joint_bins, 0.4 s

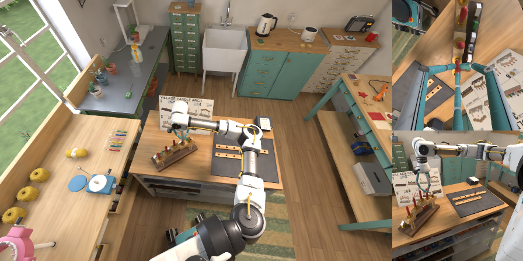R joints 78 42 -77 104 81 -95 74, 605 -175 237, 3 1 -100, 97 -25 3, 10, tips 0 -11 199, 10 6 200, -10 6 200. Torso joints 477. Base. Camera 55 -23 1174, 51 -23 -83, -40 -91 1

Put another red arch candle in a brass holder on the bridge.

128 128 128 128 128 128 128 14 128 125 130 135 131 131 122 130 130 128 128 128 128
